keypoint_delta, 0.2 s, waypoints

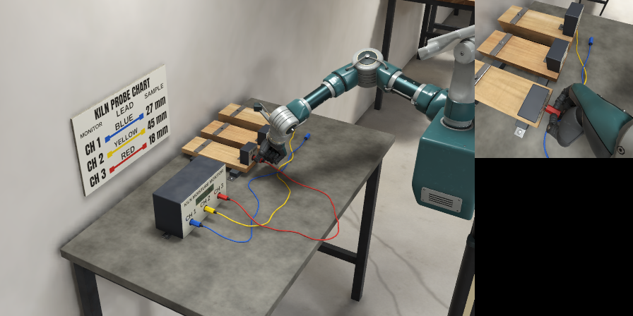R 60 1072 1642, -57 81 -12, 44 43 79, 1, tips 18 36 105, 18 59 107, 7 45 62, -10 43 56, -22 42 51. Base. Camera 1957, 0 54 84, 100 1 0

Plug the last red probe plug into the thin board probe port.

R491498502502501504498497497t504519488i504482489m500500500r500500500l500500500 B500500500
